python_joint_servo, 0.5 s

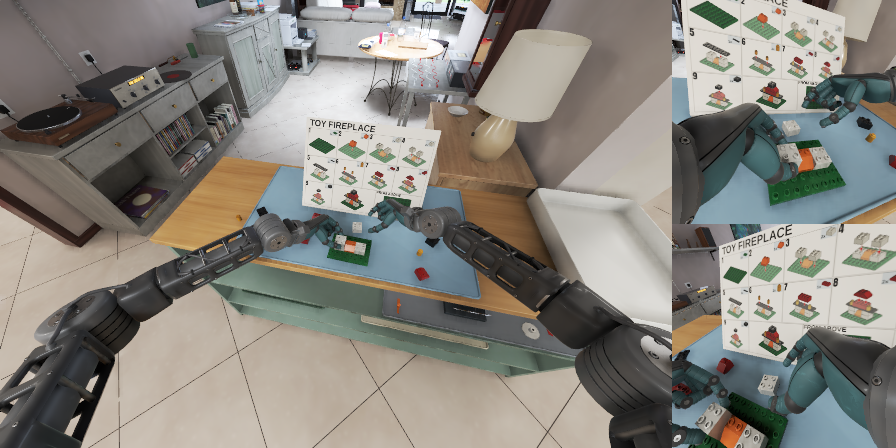R joints 80 25 -96 66 103 -25 37, 702 0 66, -10 67 -73, 99 13 -1, 35, tips 15 12 124, 15 81 125, 6 44 74, -10 40 66. L joints 53 45 -65 94 64 -35 59, 624 91 44, -1 -69 -72, -100 1 1, 17, tips 18 -24 124, 17 -68 125, 7 -44 63, -10 -43 56. Torso joints 339. Base. Camera 234 16 617, 61 13 -78, 21 -98 0
right.servo_j([1.402, 0.441, -1.668, 1.147, 1.794, -0.441, 0.650])
right.gripper.move(0.035)
right.move_thumb(0.015, 0.012, 0.124)
right.move_index(0.015, 0.081, 0.125)
right.move_middle(0.006, 0.044, 0.074)
right.move_ring(-0.010, 0.040, 0.066)
left.servo_j([0.926, 0.787, -1.128, 1.643, 1.122, -0.612, 1.023])
left.gripper.move(0.017)
left.move_thumb(0.018, -0.024, 0.124)
left.move_index(0.017, -0.068, 0.125)
left.move_middle(0.007, -0.044, 0.063)
left.move_ring(-0.010, -0.043, 0.056)
torso.move(0.339)
base.move(0.000, 0.000, 0.000)

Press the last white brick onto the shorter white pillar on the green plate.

right.servo_j([1.371, 0.362, -1.651, 1.054, 1.795, -0.437, 0.625])
right.move_middle(0.006, 0.043, 0.074)
left.servo_j([0.953, 0.816, -1.107, 1.671, 1.162, -0.654, 1.013])
left.gripper.move(0.036)
left.move_thumb(0.016, -0.011, 0.124)
left.move_index(0.015, -0.082, 0.125)
left.move_middle(0.007, -0.044, 0.072)
left.move_ring(-0.010, -0.040, 0.064)
